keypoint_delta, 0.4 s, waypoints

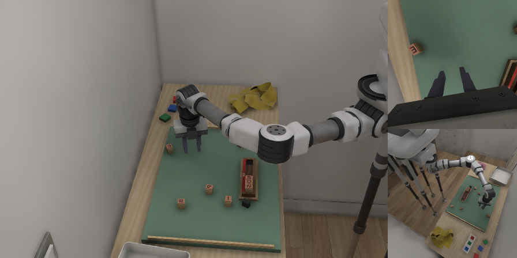R -43 1047 1204, 2 100 0, 99 -2 13, 35. Base. Camera 1980, -2 62 78, 100 4 0

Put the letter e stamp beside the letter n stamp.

R448501535511501542487501458 B500500500
